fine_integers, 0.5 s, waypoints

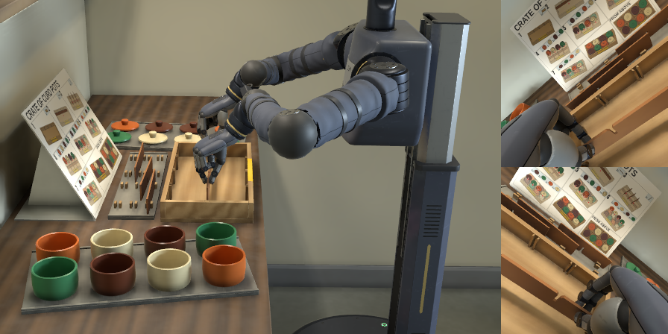R 468 -122 80, 4 2 -100, 100 2 4, 0, tips 15 40 124, 23 54 125, 7 54 125, -10 43 56, -22 42 50. L 462 165 87, 4 3 -100, -100 -2 -4, 0, tips 15 -41 124, 16 -55 125, 7 -45 62, -10 -42 56, -22 -41 51. Base. Camera 374 1789 762, -1 -93 -37, -100 0 2
46757,-12183,8014,21907,22373,654,0,1476,4006,12389,2315,5437,12506,679,5411,12538,-971,4281,5590,-2178,4191,5044,46174,16526,8684,-22101,21685,-125,0,1535,-4135,12411,1621,-5494,12515,652,-4518,6240,-989,-4245,5610,-2167,-4150,5085,0,0,0

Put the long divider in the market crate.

46712,-12201,5892,21900,22380,660,0,1598,5313,11898,2193,4809,12274,588,4619,12143,-984,4219,5619,-2125,4152,5072,46095,16509,6681,-22055,21637,-213,0,1639,-5526,11850,1863,-4117,11950,648,-4522,6234,-1039,-4197,5667,-2129,-4152,5073,-1,-1,1
